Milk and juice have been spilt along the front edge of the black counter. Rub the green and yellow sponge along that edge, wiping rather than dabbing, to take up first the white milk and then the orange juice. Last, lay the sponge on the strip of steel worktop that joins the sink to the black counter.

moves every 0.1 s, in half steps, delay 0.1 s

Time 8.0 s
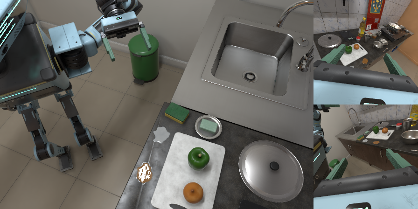C558 R371675293587527541540509409110e280716299 L476635383539532414410496457110e461668488

hold
L515516498501498502500
L537540496504494503500
L553562493507488505500
L565578493511484508500
L568588494514482508500
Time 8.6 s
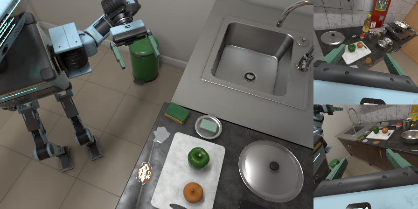C558 R371675293587527541540509409110e280716299 L487648382544538419413494450110e459669490

L565590498515478510497
L561594503515476510500e499488498
L556598506516474512500e504486495
L551600508516474512500e509486491
L544602512516474512500
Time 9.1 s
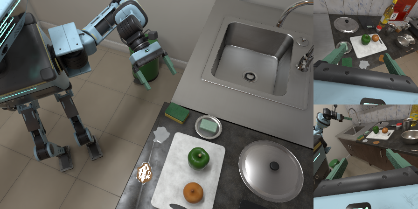C558 R371675293587528541540509409110e280716299 L503674382555554436427494432107e458665490

L537604516516476512500
L530606520518476511500
L520608523515478510500
L512608525512480509497e514504488
L505596525510484506500
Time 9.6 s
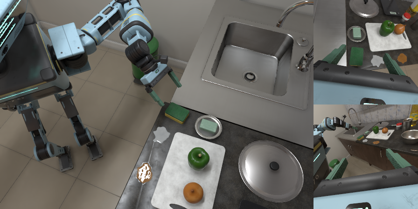C558 R371675293587527541540509409110e280716299 L510703388561567457444498417104e462663487

L500580521507488505500
L497552515505494504500
hold
L499504503
L500500500
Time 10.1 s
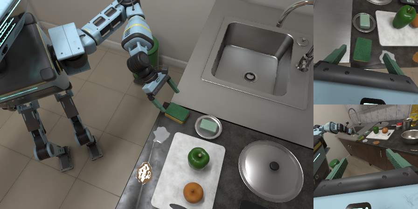C558 R371675293587527541540509409110e280716299 L510714391561570463448500415104e463664486

hold
L507514496
L520536491500498500486
L531558485
L533570481500500500480
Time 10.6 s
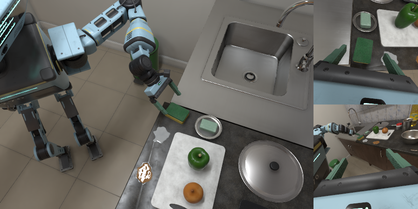C558 R371675293587527541540509409110e280716299 L514722389561570463449500414091e466665483

L530566483
L524550489
L514530492
L505512497
hold
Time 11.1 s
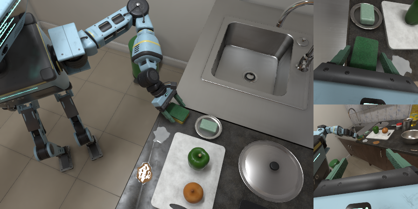C558 R371675293587528541540509409110e280716299 L519733387561570463449500414084e472668478

L501500502500498500461
hold
L500500500500500500500
hold
hold
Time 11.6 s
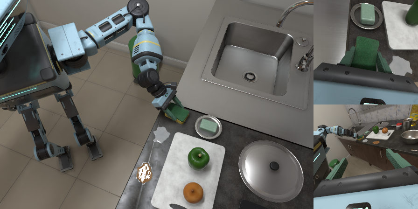C558 R371675293587527541540509409110e280716299 L519733387562570464449500414048e472668478

hold
hold
L500502500500500500496
hold
hold
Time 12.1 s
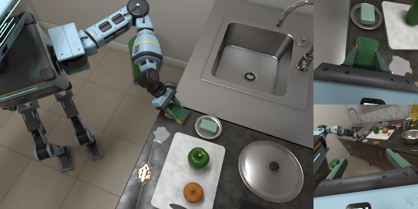C558 R371675293587527541540509409110e280716299 L519733387562570463449500414047e472668478

hold
hold
hold
hold
hold
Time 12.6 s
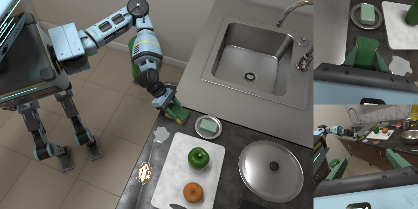C558 R371675293587527541540509409110e280716299 L519733387562570463449500414046e472668478

L496500497
L483502491
L468502484500498500500
L460502477
L462502473500498500500
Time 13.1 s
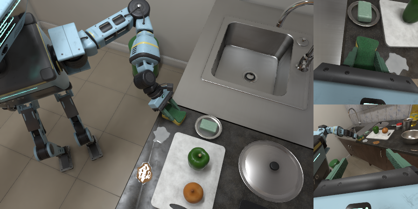C558 R371675293587527541540509409110e280716299 L514733384562570464450500413046e474670476

L466502468500498500500
L468502463
L475502459
L480502456
L482502455
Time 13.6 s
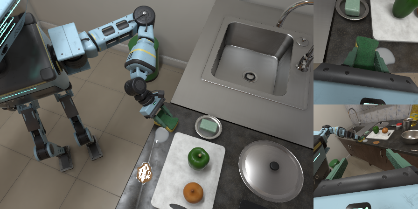C558 R371675293587528541540509409110e280716299 L506733374563570465451500413046e480674467

L482502455
L483502452
L483502452
L484502454
L484502454
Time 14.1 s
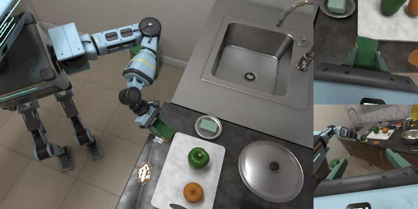C558 R371675293587528541540509409110e280716299 L502733362562570465451500413046e487679454

L484502454
L483502452
L484502454
L487502464
L499502498
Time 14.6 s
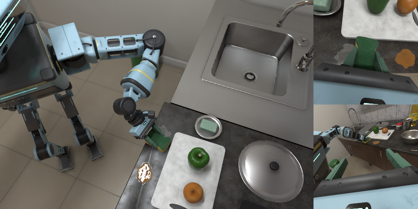C558 R371675293587528541540509409110e280716299 L498734351562570465451501413046e490684442

L513502532
L520504553
L523504558501498502500
L524504560
L523504558
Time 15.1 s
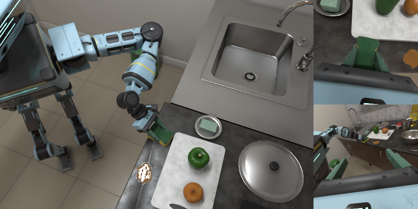C558 R371675293587527541540509409110e280716299 L502734363562570465451500413046e486679455

L522504556
L519504547
L506502510
L492504473
L483504452500500500500
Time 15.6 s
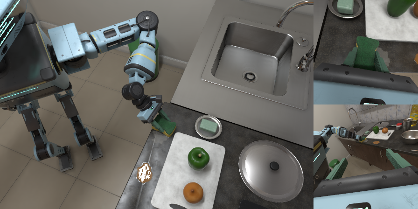C558 R371674293587527541540509409110e280716299 L504734369562570465451500413046e484676461

L479502445
L479502443
L479504443
L478504444
L479502445
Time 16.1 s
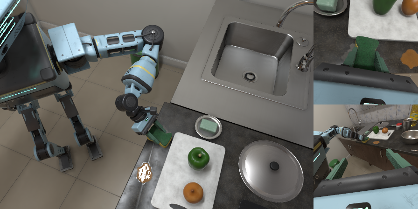C558 R371675293587528541540509409110e280716299 L499734355563570465451500413046e489683445

L479502445
L480504444
L481504446
L484502454
L489502472
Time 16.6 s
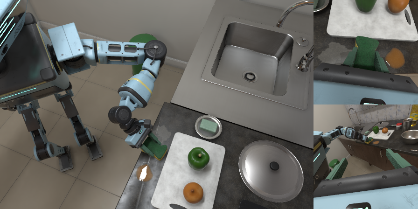C558 R371675293587528541540509409110e280716299 L494734342563570465451500413046e491689430

hold
hold
hold
L496504484
L486504462500502500500
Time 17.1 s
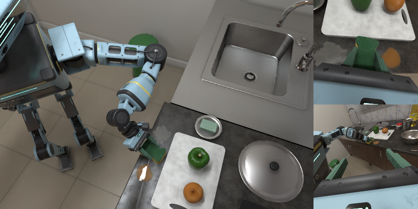C558 R371674293587527541540509409110e280716299 L493734339563570465451500413046e491690428

L479504443500504500500
L476504436500504500500
L474502432500506500500
L474504430499506503500
L474504430499506503500
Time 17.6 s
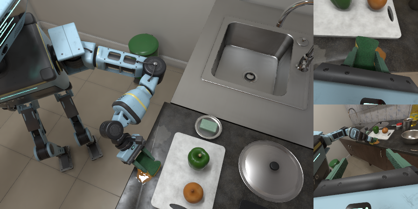C558 R371675293587528541540509409110e280716299 L487734323561570463448500415046e490694411

L474504430500506500500
L475502434500506500500
L478502439
L490504469
L505504513
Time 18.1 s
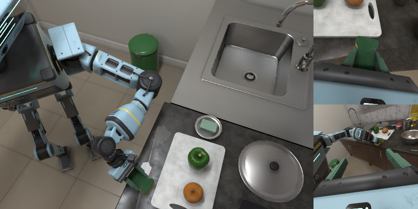C558 R371675293587527541540509409110e280716299 L482734309560570461445501416046e486697398

L519504547498502501500
L526504563
L529504569
L530506570
L530506570
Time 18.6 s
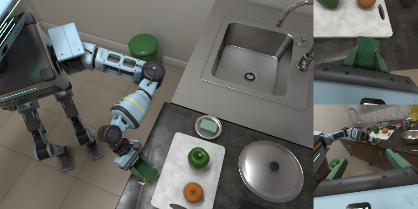C558 R371675293587527541540509409110e280716299 L488734324559570460444499417046e490695414

L529504573
L526504568
L524504560
L519504542
hold
